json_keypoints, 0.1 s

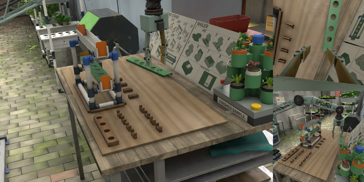R 1093 162 109, 0 0 -100, 98 20 0, 78. Base. Camera 476 -1309 628, 29 87 -39, 94 -35 -7
{"arm": {"points": [1092.9, 162.1, 229.2, 1044.8, 152.5, 109.2, 1140.6, 172.3, 109.2]}, "base": [0.0, 0.0, 0.000]}

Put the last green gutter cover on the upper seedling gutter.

{"arm": {"points": [1092.9, 163.9, 229.0, 1044.9, 153.5, 109.0, 1140.7, 173.4, 108.9]}, "base": [0.0, 40.5, 0.000]}
